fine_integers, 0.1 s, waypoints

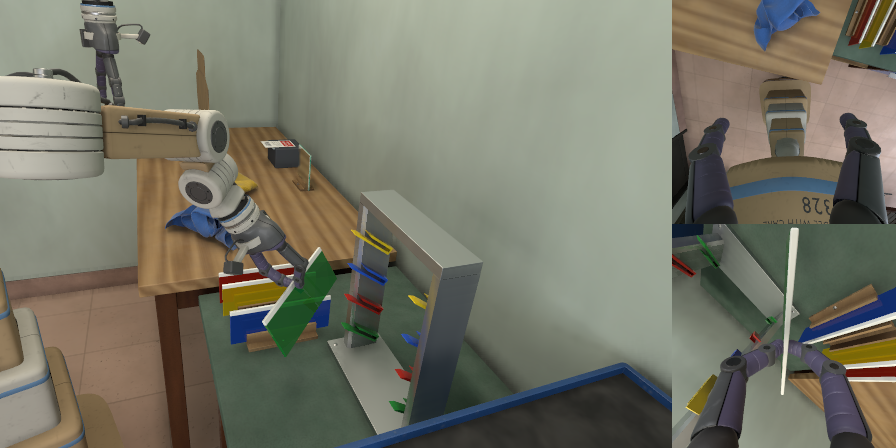R 501 -473 138, 53 -19 -82, -37 82 -44, 0, tips 0 -6 145, 0 9 146. L 347 0 354, 0 0 -100, 0 -100 0, 126, tips 0 75 146, 0 -74 147. Base. Camera 142 -1013 574, 56 70 -44, 80 -60 8
50146,-47305,13783,-6768,25174,-4665,0,0,-576,14482,0,880,14597,34705,20,35425,-31398,5,37,12610,0,7457,14601,0,-7407,14654,0,0,0

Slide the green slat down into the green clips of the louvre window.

49895,-48504,13538,-7768,24449,-5103,0,0,2081,12719,0,-3121,11675,34735,49,35485,-31404,3,16,12610,0,7457,14601,0,-7407,14654,-6,-6,2
